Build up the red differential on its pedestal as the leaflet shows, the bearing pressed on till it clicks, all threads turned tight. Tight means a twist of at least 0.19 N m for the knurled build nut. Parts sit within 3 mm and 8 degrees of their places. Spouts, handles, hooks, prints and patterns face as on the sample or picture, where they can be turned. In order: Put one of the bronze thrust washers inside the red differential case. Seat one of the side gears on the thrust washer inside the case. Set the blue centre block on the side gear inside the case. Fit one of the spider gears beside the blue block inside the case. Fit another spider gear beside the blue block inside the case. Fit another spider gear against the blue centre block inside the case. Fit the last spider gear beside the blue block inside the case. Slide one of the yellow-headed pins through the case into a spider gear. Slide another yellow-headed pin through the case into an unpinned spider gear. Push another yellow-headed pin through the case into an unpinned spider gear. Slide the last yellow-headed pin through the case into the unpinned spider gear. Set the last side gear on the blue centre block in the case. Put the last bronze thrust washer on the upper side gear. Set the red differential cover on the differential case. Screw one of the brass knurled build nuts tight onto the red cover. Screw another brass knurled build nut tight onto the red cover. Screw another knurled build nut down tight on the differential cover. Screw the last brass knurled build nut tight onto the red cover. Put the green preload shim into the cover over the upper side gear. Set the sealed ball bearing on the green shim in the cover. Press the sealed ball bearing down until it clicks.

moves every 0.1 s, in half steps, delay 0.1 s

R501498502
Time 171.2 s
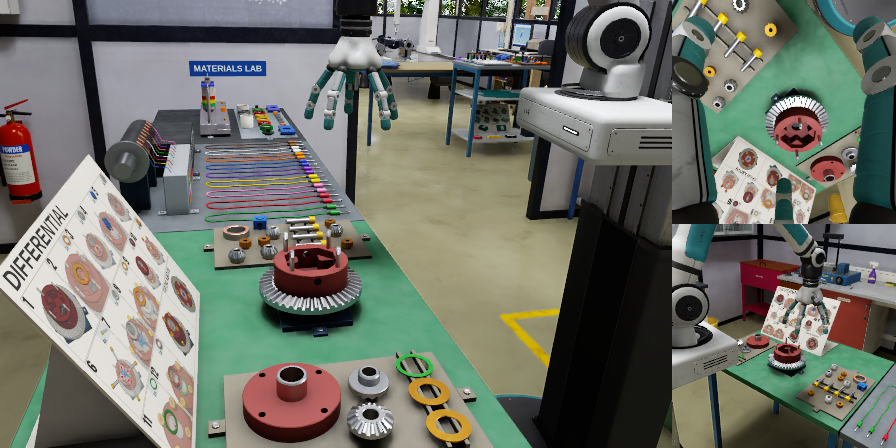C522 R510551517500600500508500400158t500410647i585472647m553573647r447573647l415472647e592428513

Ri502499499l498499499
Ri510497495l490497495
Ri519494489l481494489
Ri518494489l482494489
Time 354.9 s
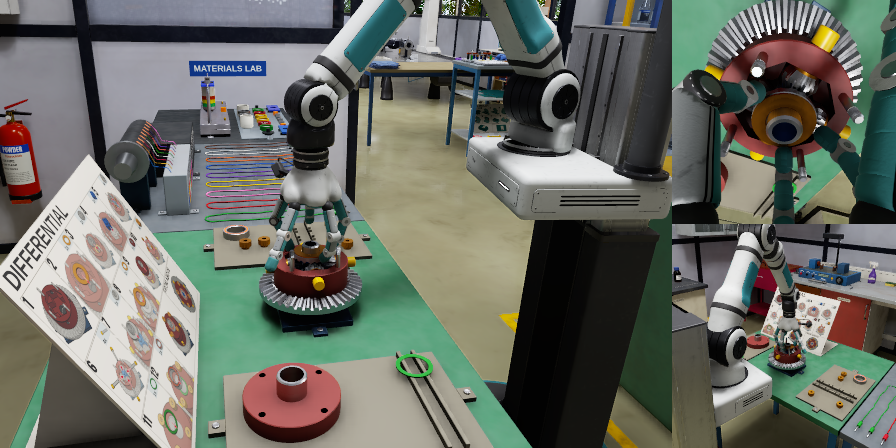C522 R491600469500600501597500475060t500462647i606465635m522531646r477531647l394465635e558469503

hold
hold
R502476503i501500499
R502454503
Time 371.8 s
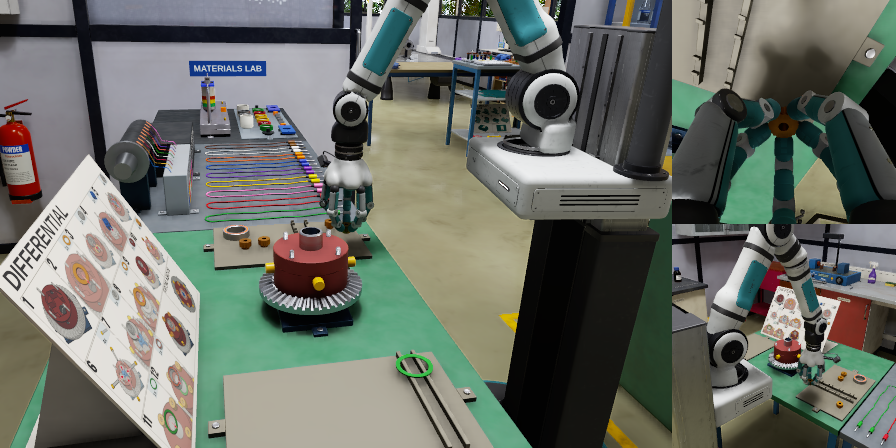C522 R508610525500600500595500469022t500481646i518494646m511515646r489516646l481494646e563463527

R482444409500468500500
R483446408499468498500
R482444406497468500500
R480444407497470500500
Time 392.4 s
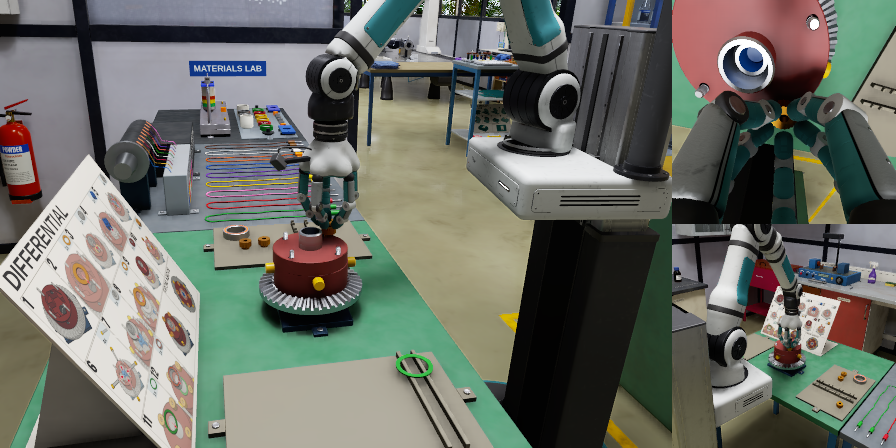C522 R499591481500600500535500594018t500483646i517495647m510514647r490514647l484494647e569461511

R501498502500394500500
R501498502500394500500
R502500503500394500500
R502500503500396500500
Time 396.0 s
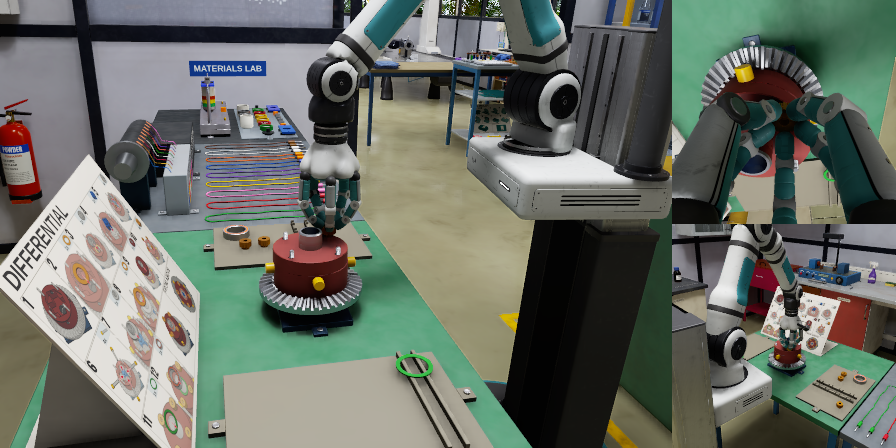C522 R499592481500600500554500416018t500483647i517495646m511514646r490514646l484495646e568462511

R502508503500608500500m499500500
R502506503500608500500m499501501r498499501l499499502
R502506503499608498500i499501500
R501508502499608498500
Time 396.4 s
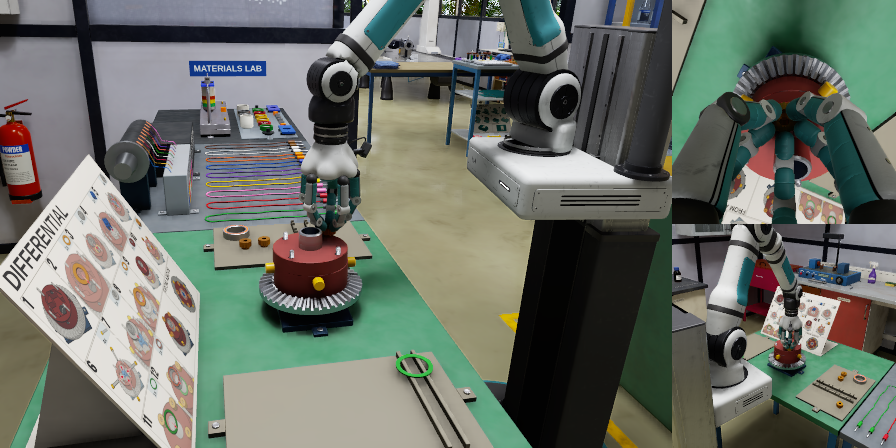C522 R499592481500600500479500402018t500483647i517494647m511514646r490514646l484495646e568462511

R502508503500608500500m498501500l498499501
R502508503502608499500
R502508503499610498500
R502508503499610498500
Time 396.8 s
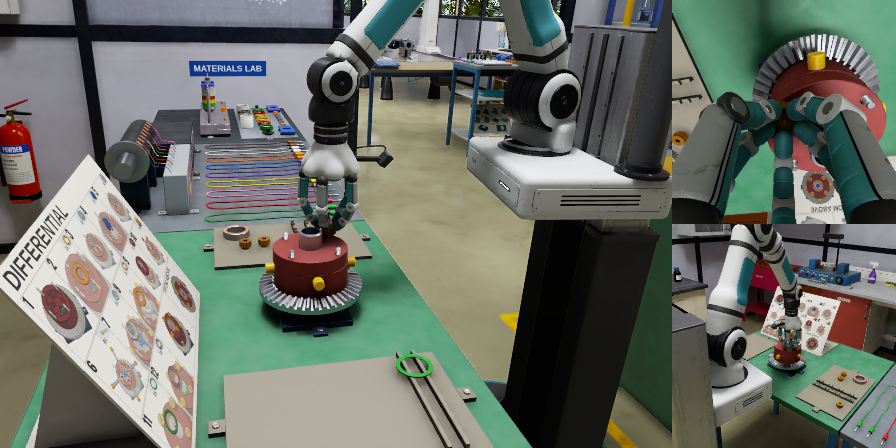C522 R499592481500600500417500444018t500483647i517494647m510514647r489514647l484494647e568462511

R502508503500608500500l498500501
R502508503502608499500
R502508503500608500500r500500499l497500501
R502508503500608500500
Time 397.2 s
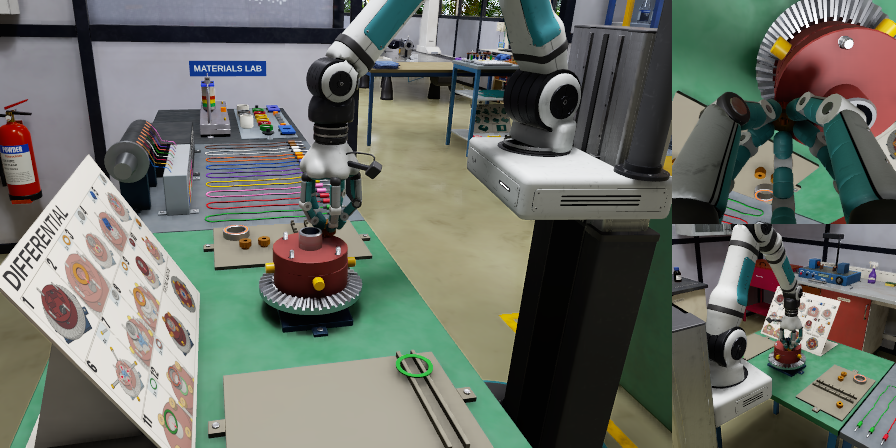C522 R499592481500600500402500519018t500483647i516494647m510514647r489513647l484494647e568462511

R502508503500608500500
R502506503499610498500
R502506503500610500500t500500499i500503499r500499500
R502506503500608500500i500503499m498502500
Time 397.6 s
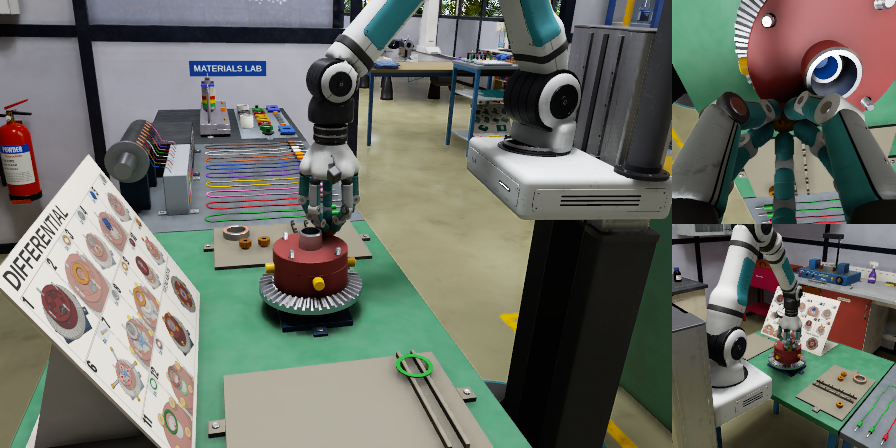C522 R499593481500600500443500582019t500482647i516493647m511513647r490515646l482495647e568462511

R504506502500608500500t500501499i500504499l501498500
R504506502500610500500i501504500m498502500l503498500
R504504502500610500500i499502499m497499499l505499498
R504504502499608498500t500504498i495503497m495493496r500493497l510500495
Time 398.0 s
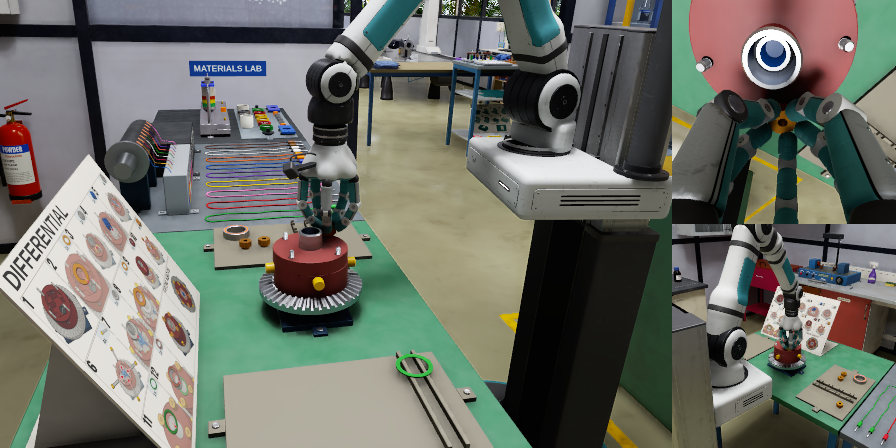C522 R499593481500600500517500598020t500482646i516494646m511515647r493516646l480496648e568462511

R504504502499608498500t500505497i493502496m494492495r500491496l511502494
R504504502500596500500r499491497l510501496
R503504500500558500500i495505497m492496496r498492498l509499496
R501506502500522500500t500503499i496504498m494497497r500493498l509499496
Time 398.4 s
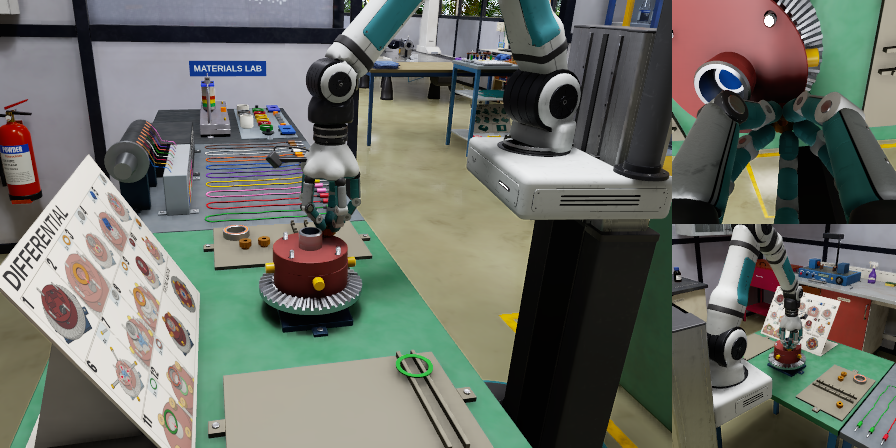C522 R499593481500600500579500561015t500484645i513493645m511510645r494515645l483498646e568462511

Ri494505497m493496497r501493497l509499496
Rt500503499i493505496m493495496r502491496l510499495
R501504502500500500500r502492496
R501498502499490498500t500499500i498503498m496499498r499495498l505498497
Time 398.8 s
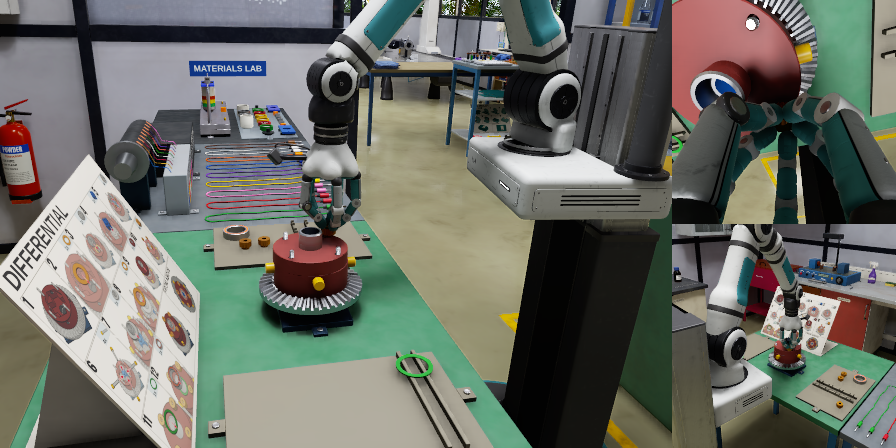C522 R499592481500600500584500554014t500486644i513493645m511510645r494514645l484498645e568462511

R501494502497474500500t500494502i505501501m500505501r495501501l498496500
R501492502496446501500t500491502i508500501m503509501r493505501l494495501
R501494502492422503500i509499502m504509502r494506502l493496502
R502498503492410503500t500496501i505499501m503505501r496504501
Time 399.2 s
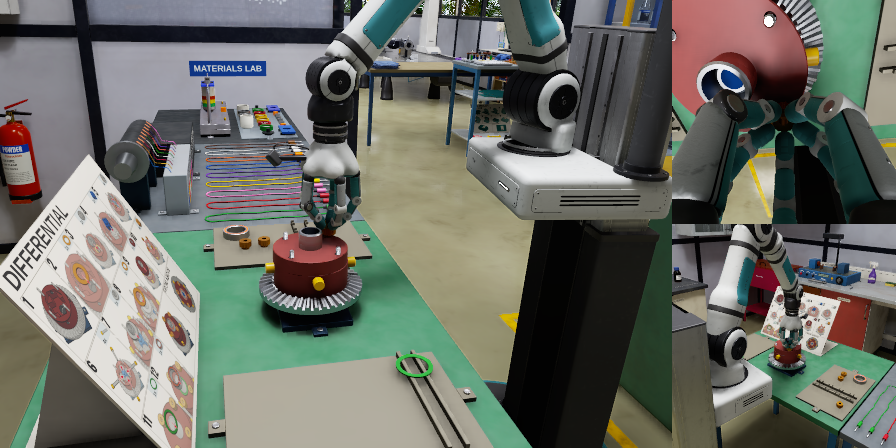C522 R499592481500600498571501571020t500481646i517494645m511514645r490515645l483495645e569461512

R502498503491408504500l498499501
R502498503491406504500
R501498504490404507500
R501498504492404509500
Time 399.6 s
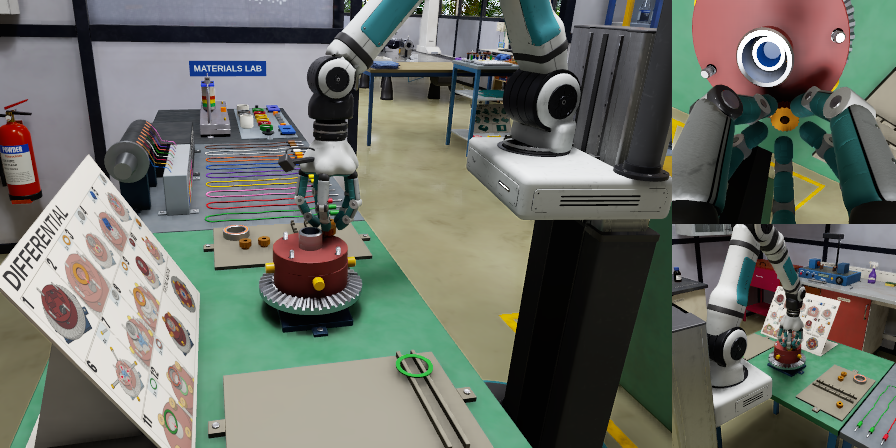C522 R499592481501600492511507599030t500477647i522493646m513518647r486519646l478493647e569461513

R502498503492406509500
R502498503491406512500
R502500503491406512500
R502500503491416512500
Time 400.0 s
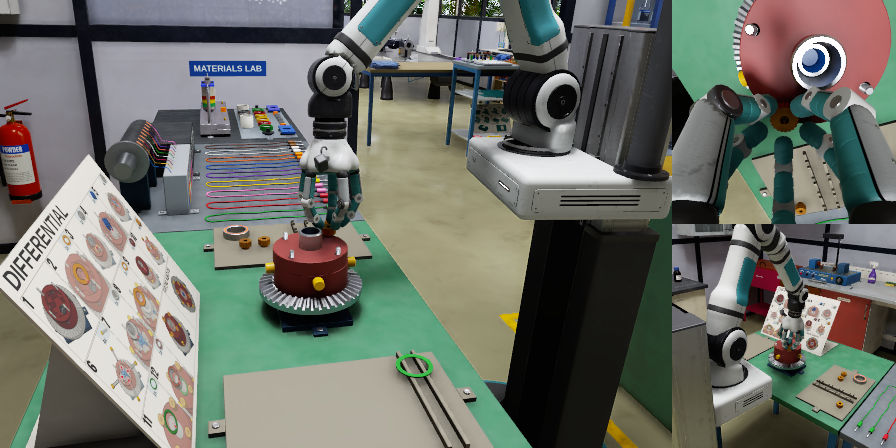C522 R499592481501599487445512583030t500477647i522493646m513518647r486519646l478493647e569461515

R502500503493428510500
R502500503496442511500
R501500502494454509500
R501500502496460508500
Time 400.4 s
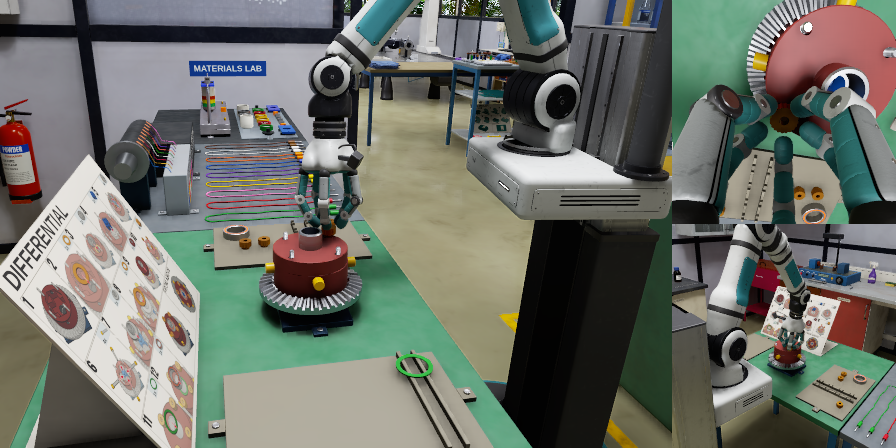C522 R499592481501598483409509542030t500477647i522493646m513518647r486519646l478493647e569461515

R501502504496464508500
R502510503496474505500
R502518503498486501500
R501514502
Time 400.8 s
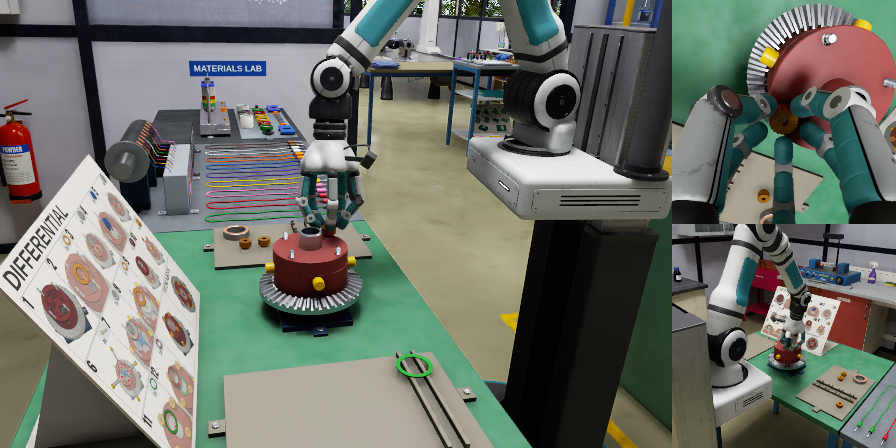C522 R499593481501598480402505517030t500477647i522493646m513518647r486519646l478493647e568461516

Rt500501500m499499500r501500500l502501500
Rt500505500i496501501m497497500r503497500l505502500
Rt500505500i496501500m497496500l506502499
Rt500505500i495501500m497496500r503496500l506502499
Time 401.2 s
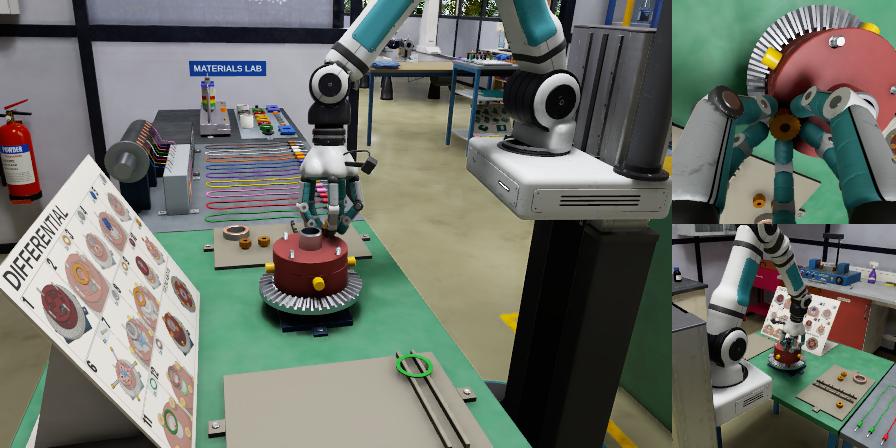C522 R499595481502598480401505515028t500478647i521493647m513518647r487518647l479493647e567462515

Rt500501500i499500500m500500499r503496500l501500500
Rt500509495i488504493m493489493r507490494l512504493
Rt500519488i474509482m484478482r515479483l526508482
Rt500527481i463512470m478469471r521470471l536512470
hold
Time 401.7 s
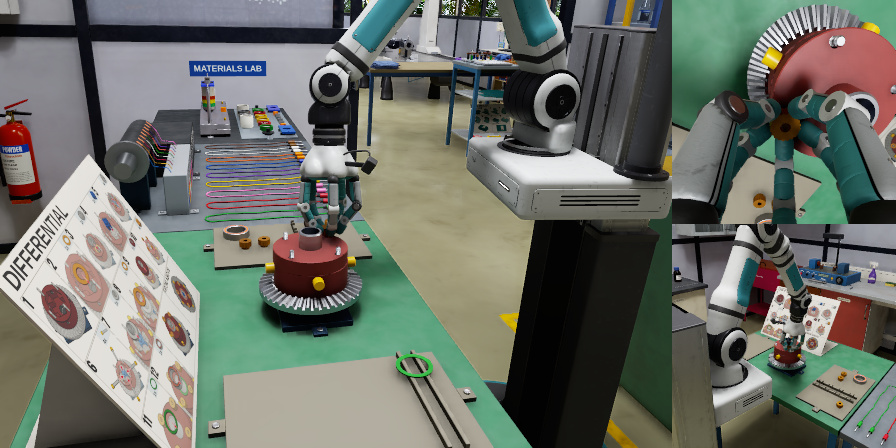C522 R499595481502598480401505515021t500482646i518494646m511516646r489515646l483494646e567462515

Rt500526482l534513472
Rl533513473
R501496502498514501500i465513472
R501496502498530501500
R501496502500538500500
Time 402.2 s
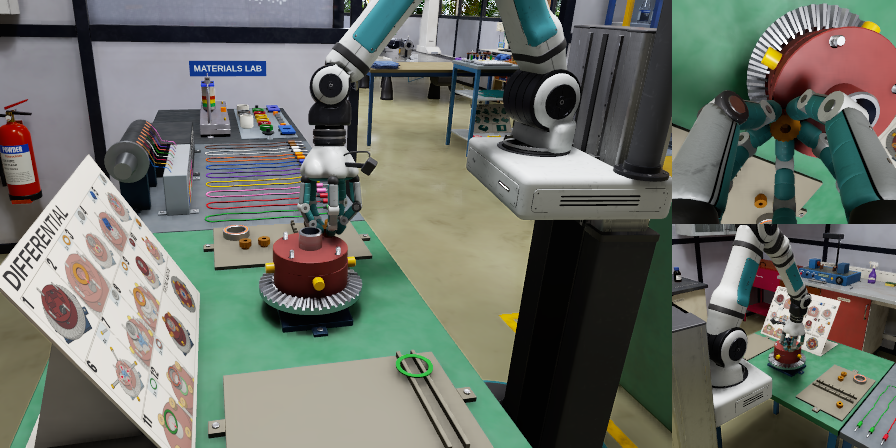C522 R499595481501598480402505519020t500483646i517493646m511515646r490515646l484494645e567462515

R501496502500540500500
R501496502498540501500
R501496502498540501500
R501496502500540500500
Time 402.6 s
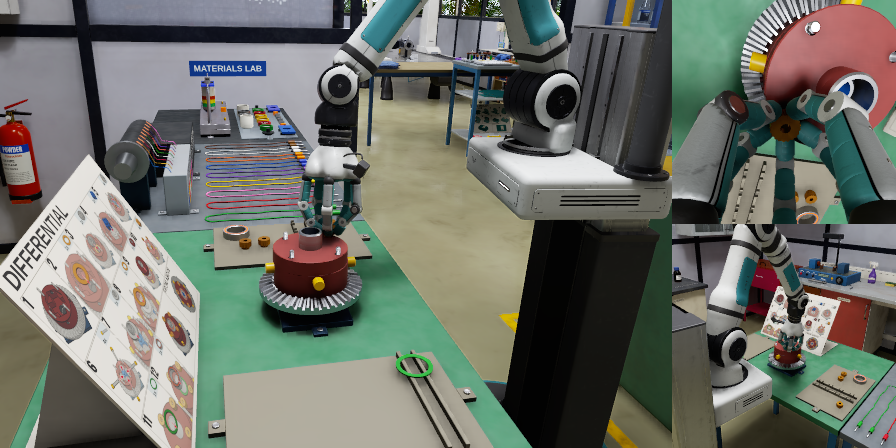C522 R499595481495598481411504546020t500483646i517493646m511515646r490515646l484494645e569461515

R501496502500540500500
R501496502498528501500i466515471r517469472
Ri466516471m477471472l534510473
hold
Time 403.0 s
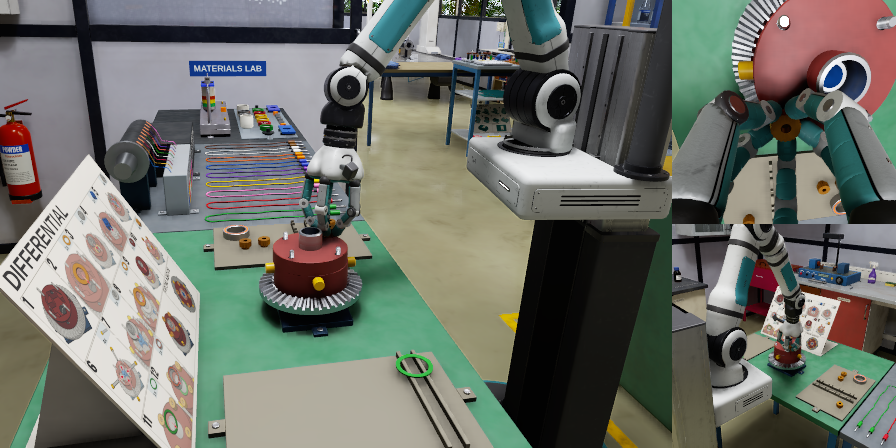C522 R499595481490598483426504567020t500483646i517492646m512514646r492516646l484496645e571460515

Ri467517471r516468472l534509474
hold
R500496503500510500500
R501496502500524500500
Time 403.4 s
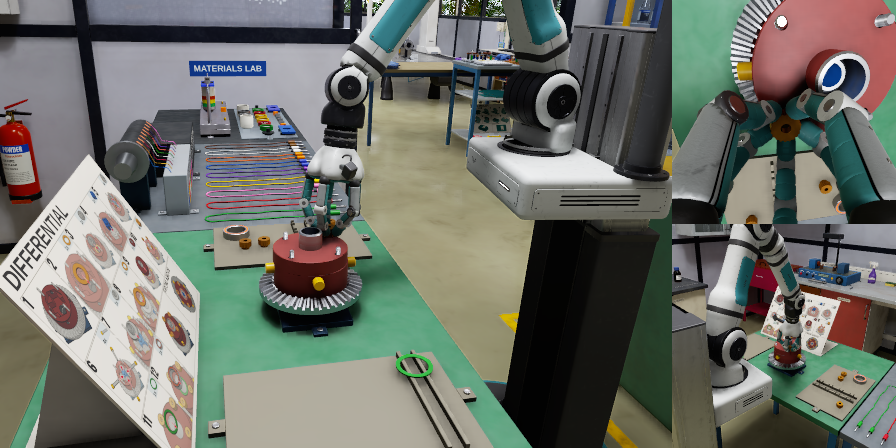C522 R499595481490598483426505568020t500483646i517493646m512515646r491516646l484495645e571460515

R501496502498530501500
R501496502498532501500i467519471m476472472r515467472l534508474
R500496500500534500500m474472472l533506475
R498496501500532500500
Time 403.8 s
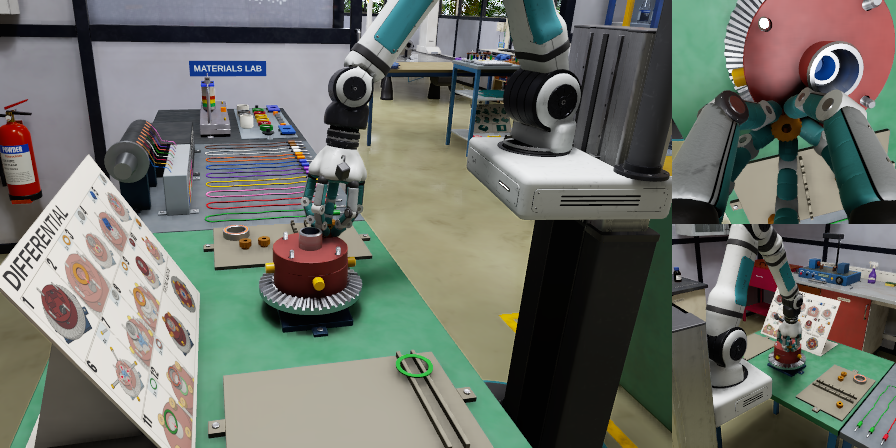C522 R500596481487598485440505580020t500483645i517491646m514513646r493517645l484497645e572459515

R498496501501524502500t501525483i468523471m472473471r511464472l533502476
Rt501525483i469524471m471473470l533501476
Rt501525483i469525470m470474470r510464471l533500476
Rt501524483i469526469m469475470l533499476
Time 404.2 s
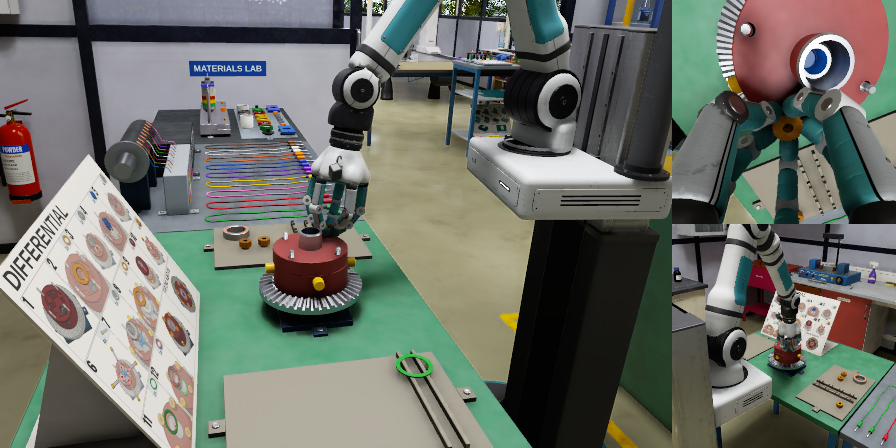C522 R500596481485598487453504588020t500484645i516490646m516513646r493516645l485499645e573459514

Rt501521486i469521472m472477475r512469476l529500480
Rt500509495i486508492m488489492r506487492l513500493
R497496502t500499500i500499500m501500500r501501500l500501500
hold
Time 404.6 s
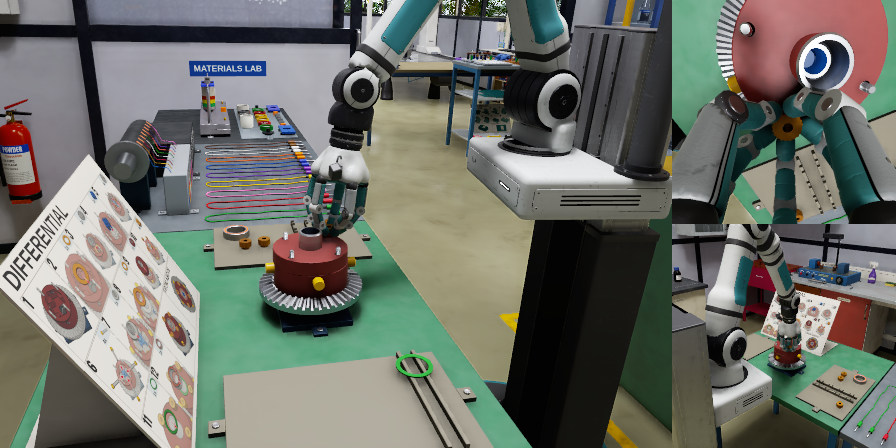C522 R500595481485598487453504588021t500483645i517490646m516513647r491515645l485498645e573459514

Ri501501500m500501500r500501500l500500499
Rt500500499i501501499l500499499
Rt500499499i503501499m501502499r499501499l500499499
Rl500499499
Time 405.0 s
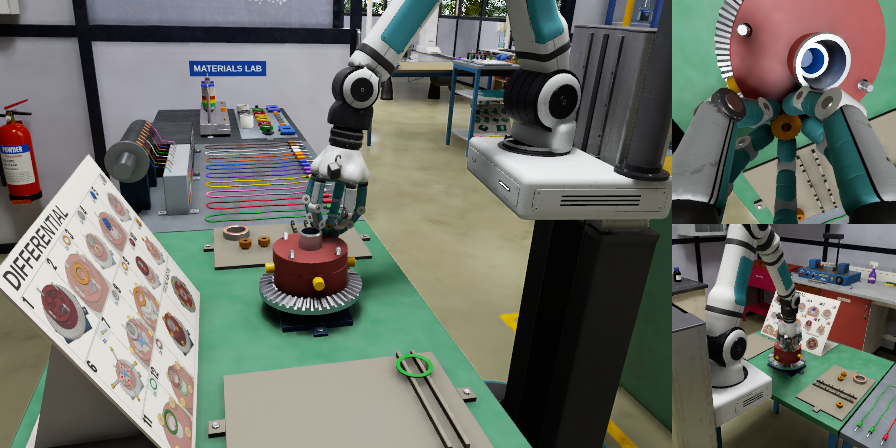C522 R499595481485598487454504589026t500480646i517488646m517514647r491518646l481498646e573459515

Ri504501500
Rl501499499
Ri505501501
hold
Rl502500499
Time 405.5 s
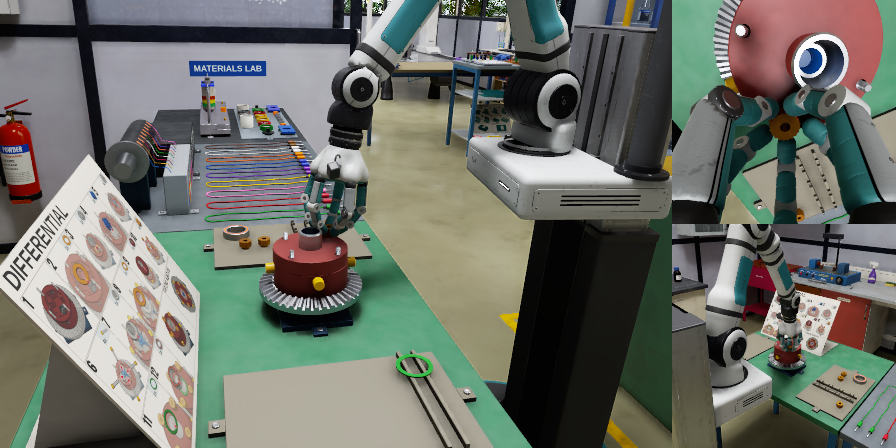C522 R499595481484598487454504589028t500479645i518489645m518516646r490519645l480497645e573459515

Ri505501502
R502488503t500501500
R505474506t500500499i506499502m501501501r499501501l501499499
R506466511502490499500t500497500i504500501m499503501r497502501l498497500
R504466519504480499500t500496501i501501500m498504500l496496501
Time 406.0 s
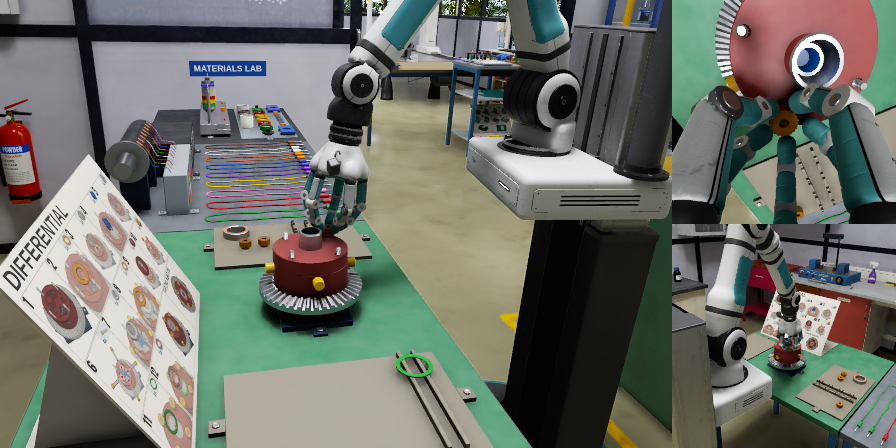C522 R499593481484598488454504589028t500480645i523490647m518516646r490519645l481497645e575458515

R502480536506472501500i500502500m497503500r497501501
R502500556507466500500t500498501i499502499m498502500
R502514569507464500500r498500500l498499501
R501518572508464501500
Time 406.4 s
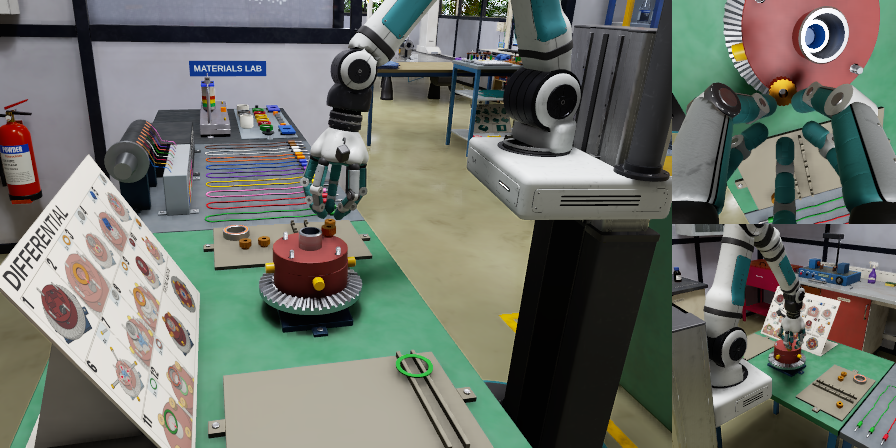C522 R500589488487598489438501579033t500476646i525491647m516520647r486520646l477493646e578457518

R501520574508464501500
R502522576507462500500
R502524576507462500500
R502524576507464500500
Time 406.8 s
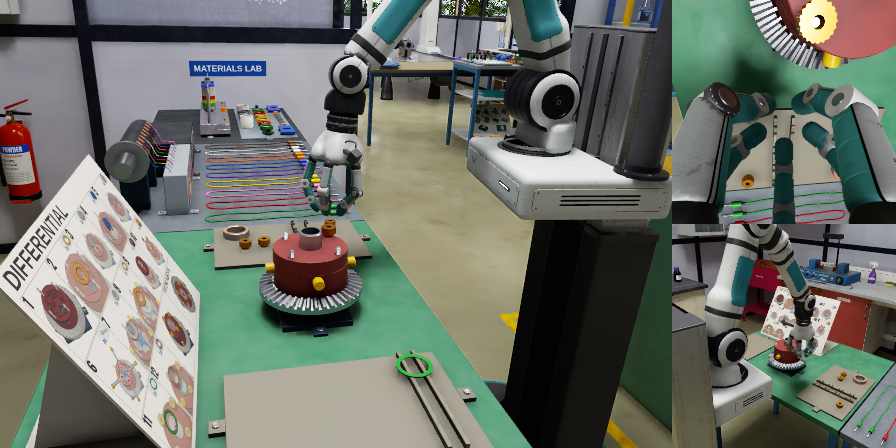C522 R500593504489599490419497559034t500475646i524492646m515520647r485520646l476493646e575457522

R500522577507464500500
R500522577507462500500
R502522576507462500500
R502522576507462500500
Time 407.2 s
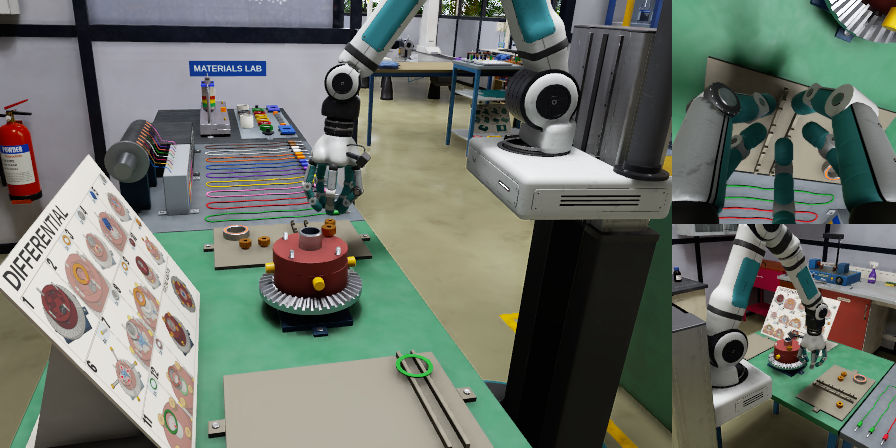C522 R500599520492599492406495535034t500475646i524492646m515520647r485520646l476493646e571459526

R502522576506464498500
R501522574506464498500
R501522574506462498500
R502522576506462498500
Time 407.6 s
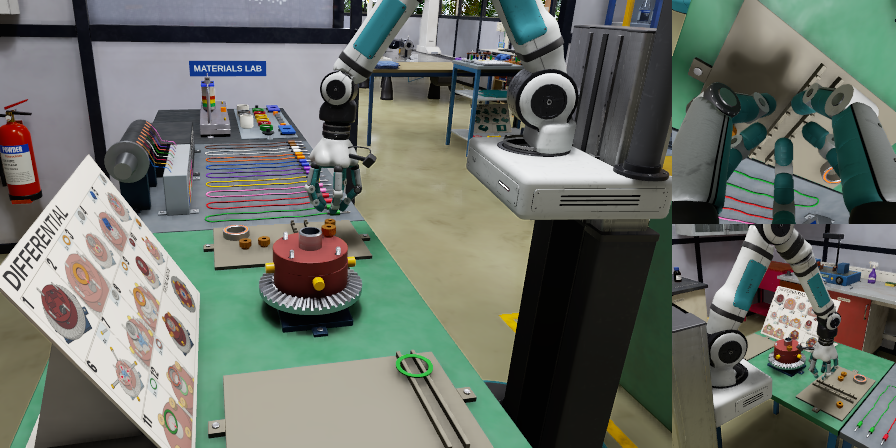C522 R500604536495600495400496508034t500475646i524492646m515520647r485520646l476493646e566462532

R502524576506464498500
R501524572506464498500
R502528566506462498500
R501530562503464498500
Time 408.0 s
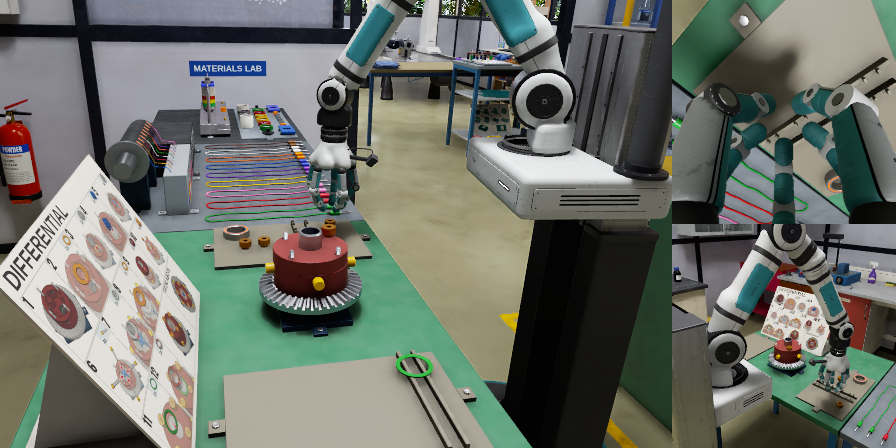C522 R500609552498600497402498480034t500475646i524492646m515520647r485520646l476493646e560465538

R502532546503468498500
R502530526503476498500
R502520509503486500500
R501508504
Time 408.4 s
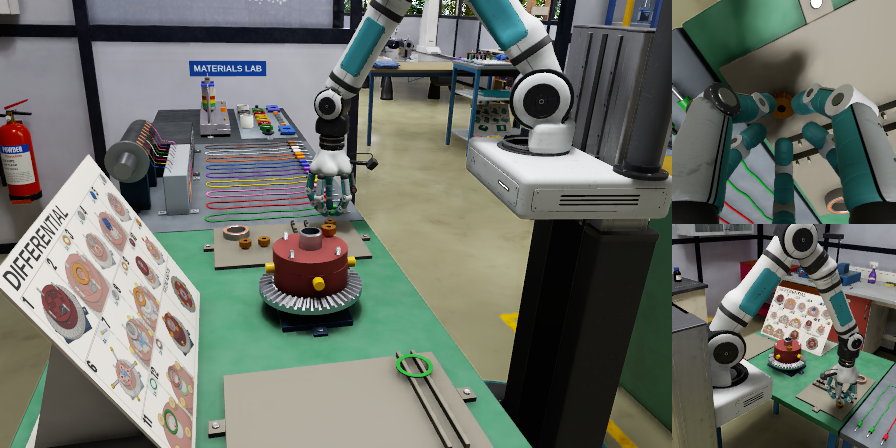C522 R500616561500600499409500458034t500475646i524492646m515520647r485520646l476493646e555470544

hold
R503498500
hold
hold
R502498499
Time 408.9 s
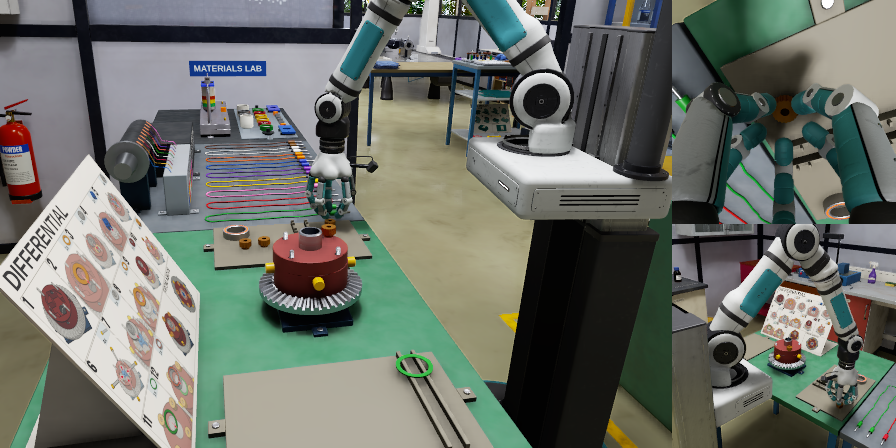C522 R500617562500600500410500456034t500475646i524492646m515520647r485520646l476493646e554470544

hold
R502498499
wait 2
R503512500
R503524500
R501528502
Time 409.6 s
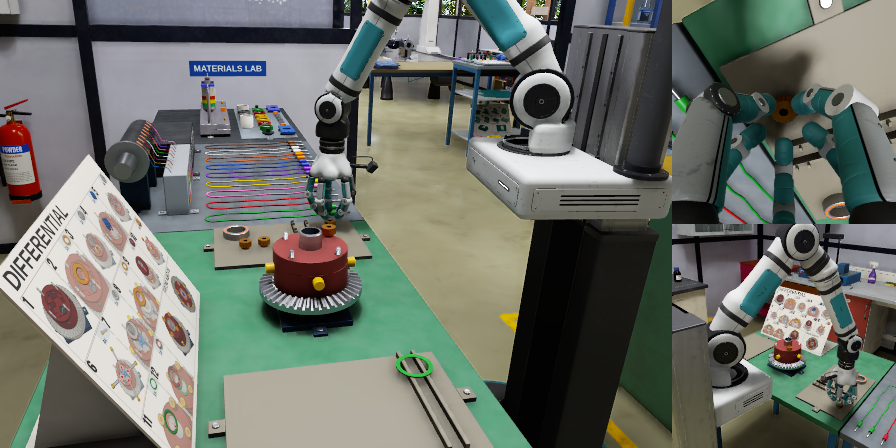C522 R500618562500600500410500456034t500475646i524492646m515520647r485520646l476493646e554471544

R500522500500498500500
R503512500
R501504502500500500500t500501500i499501500m498499500l501500500
Rt500504500i496502500m496496500r502497500l504501500
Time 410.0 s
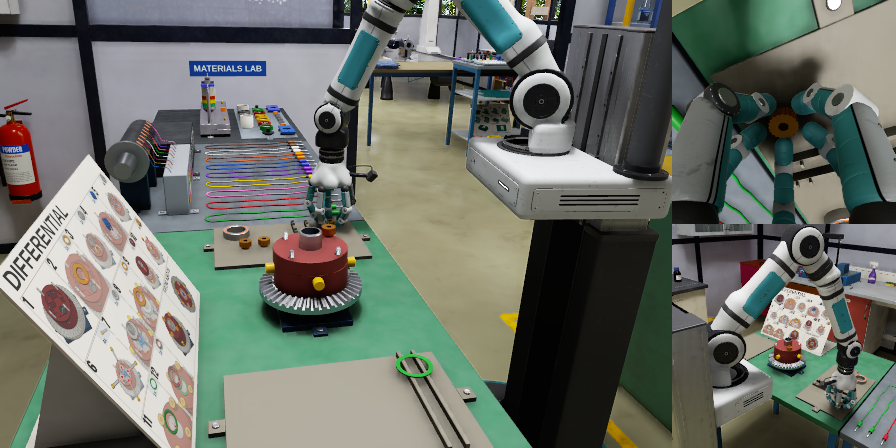C522 R500623561500600500411500455034t500475646i524492646m515520647r485520646l476493646e550474545

hold
R502498499t500504500i496502500m497495499r502497500l504501500
Rt500504500i495502500m497495499r503497500l504501500
Rt500504500r503497500l504501500
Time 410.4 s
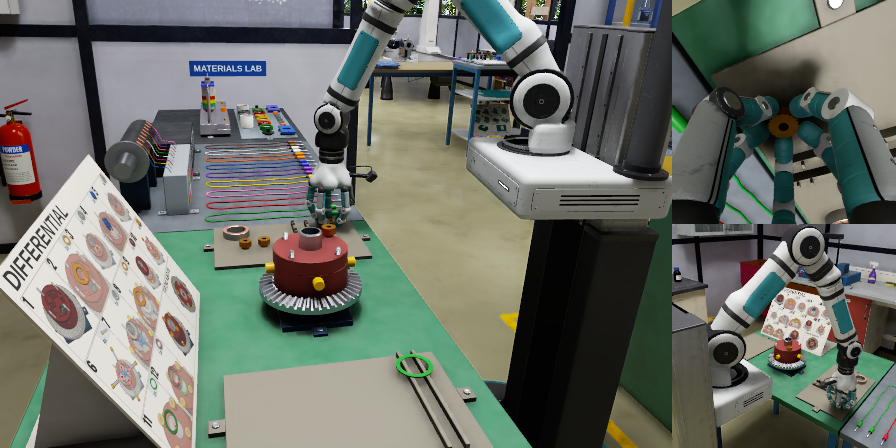C522 R500623562500600500410500456026t500479646i520494647m512517647r487518646l480494646e550474545

Rt500499500i496501500m500500499r503497500l500499500
Rt500502499i496501498m497496498r501498499l504501498
Rt500506497i492502496m494492496r504494496l508503496
Rt500508496i491503494m494491495r505493495l510504495
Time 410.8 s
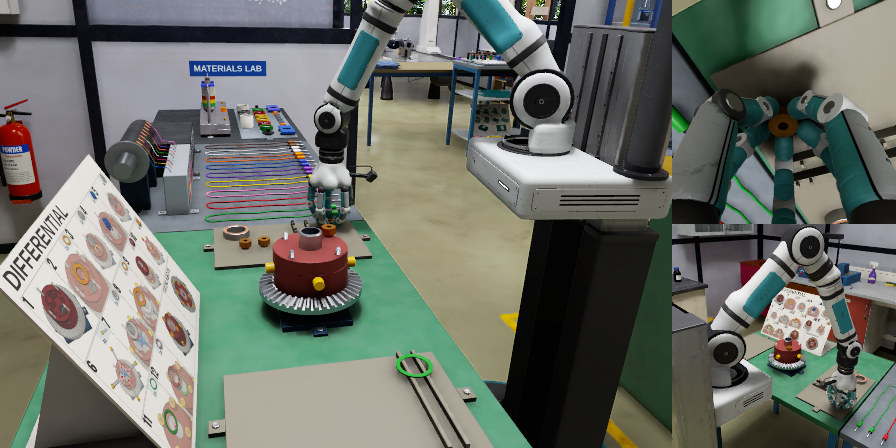C522 R500623561500600500410500456024t500480647i518494647m511516647r488516647l480494647e550474545

Rl510503495
R501492502
R501482502t500506497i492503496
R503468500500496500500
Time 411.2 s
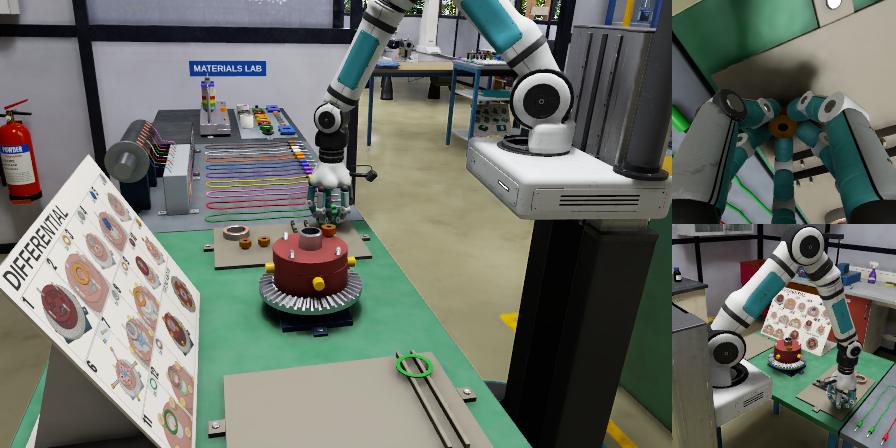C522 R500622562500600500410500456022t500481646i517494646m511515646r488516646l481494647e550473545

R502456496500488500500
R497448472500466500500
R492446446500446500500
R488452421500434500500
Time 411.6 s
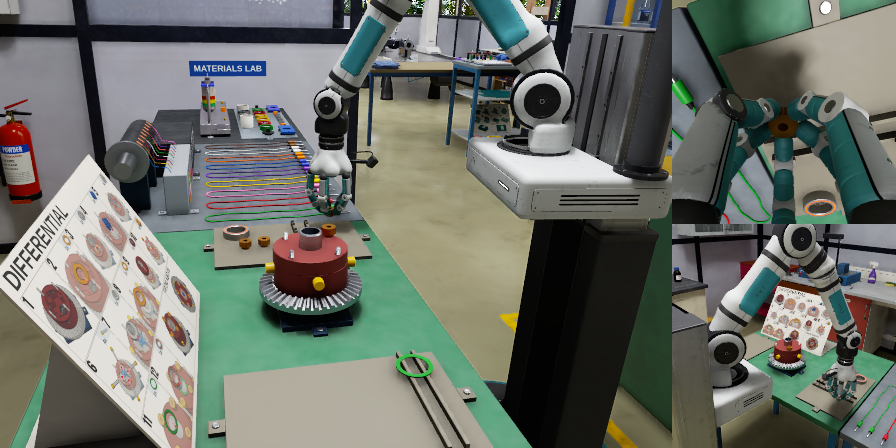C522 R499613558500600500419500441022t500481646i517495646m511515646r488516646l481494646e556469542

R489456408500430500500
R487460402500430500500
R486460401499430498500
R487462402499430498500
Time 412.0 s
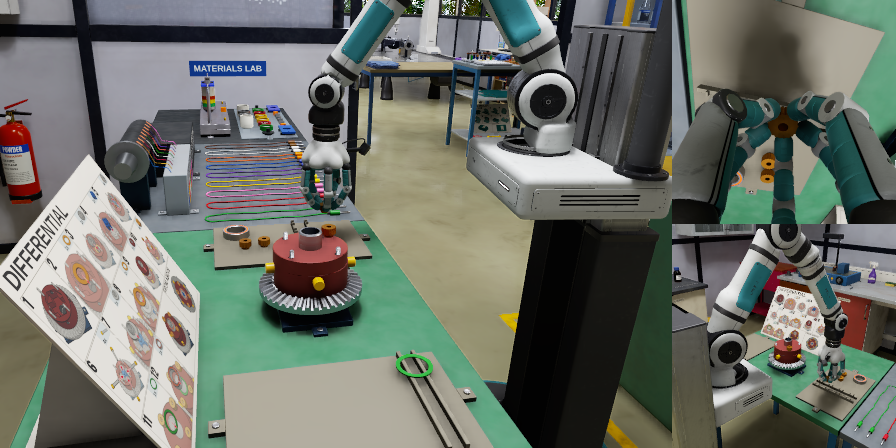C522 R496604538500600501459501409022t500481646i517495646m511515646r488516646l481494646e561464533

R487460402498430501500
R487460402497432500500
R487460402497432500500m494493495l510502495
R485462404497430500500
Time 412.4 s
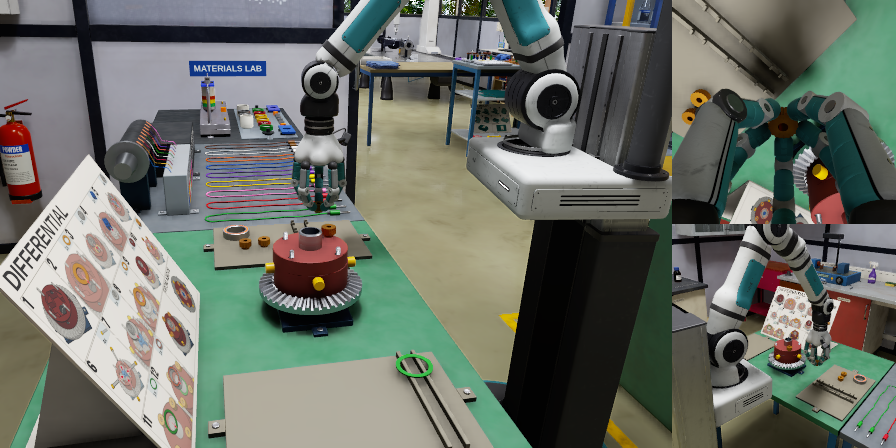C522 R493596517501600501509500400022t500481646i517495646m511515646r488516646l481494646e565462524

R487462402498430501500
R487460402498430501500
R488460404497430500500
R488462404499430498500
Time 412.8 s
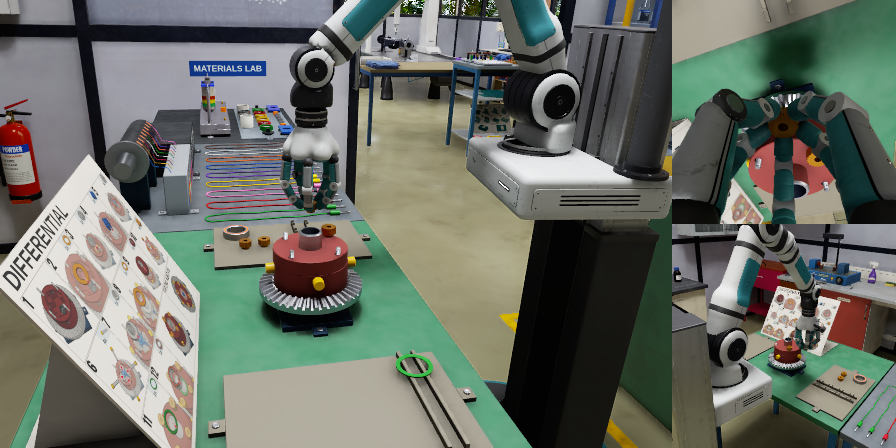C522 R490588496500600500557500418022t500481646i517495646m511515646r488516646l481494646e566462517

R485466404500428500500
R485470404498426501500
R488476407497424500500
R488486414497422500500
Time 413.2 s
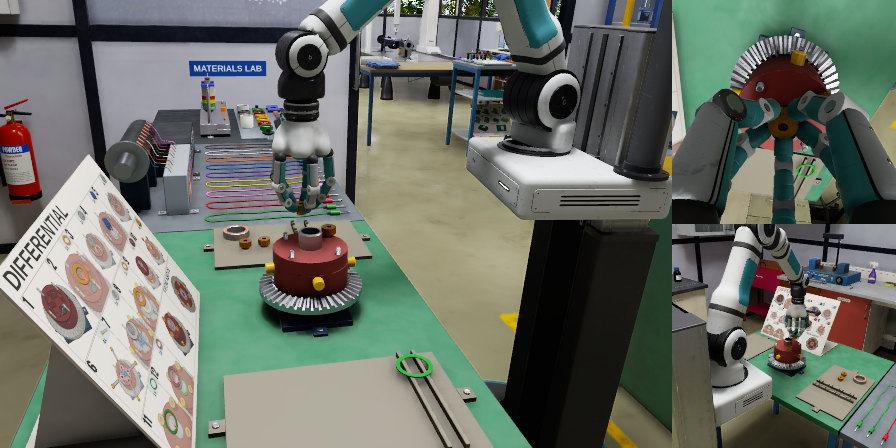C522 R486582475500600501591500459022t500481646i517495646m511515646r488516646l481494646e565463510

R488498421497420500500
R493518438498424501500
R495534454498430501500
R498538477498448501500
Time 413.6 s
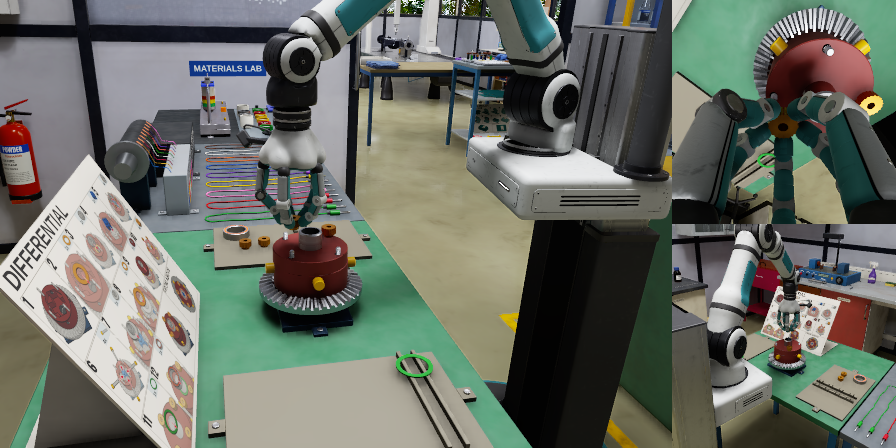C522 R484583459500600500599500515022t500481646i517495646m511515646r488516646l481494646e561468503

R500534493500468500500
R501518502500484500500
hold
R502496503498500501500
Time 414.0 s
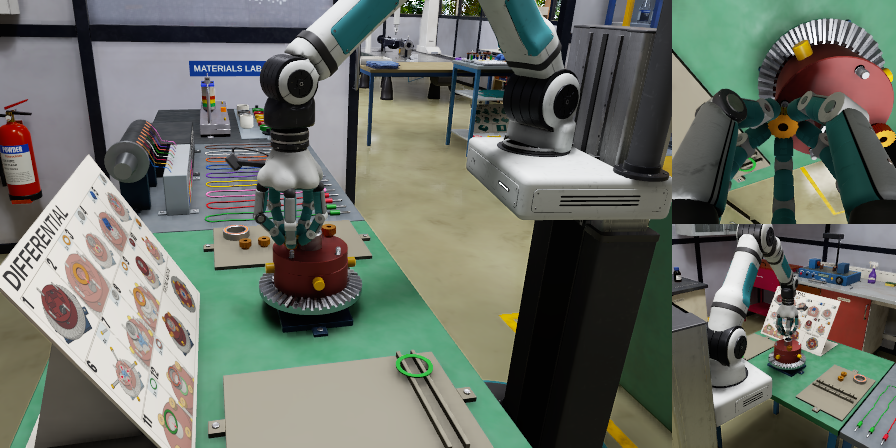C522 R483590456501600501593499536022t500481646i517495646m511515646r488516646l481494646e557471499

Ri492502496m494493496r506494495
hold
hold
hold
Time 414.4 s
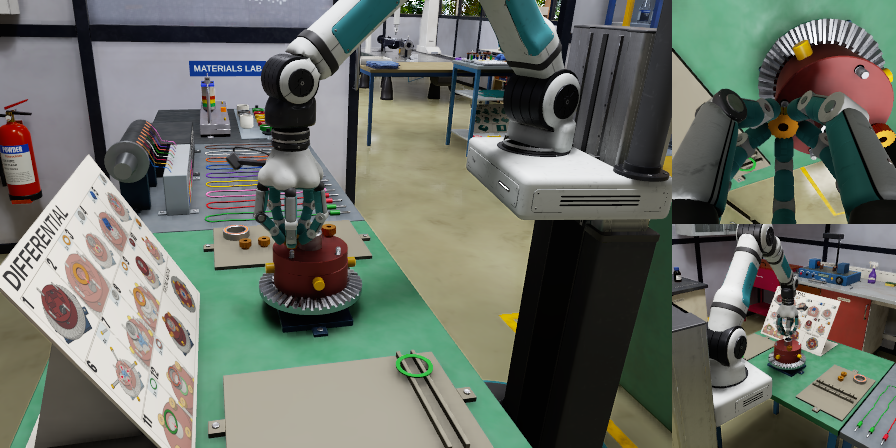C522 R484589457500600500593500536022t500481646i517494646m511515646r489516645l481494646e558471500

R502498503
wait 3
R501504504
R501508504
R502508503
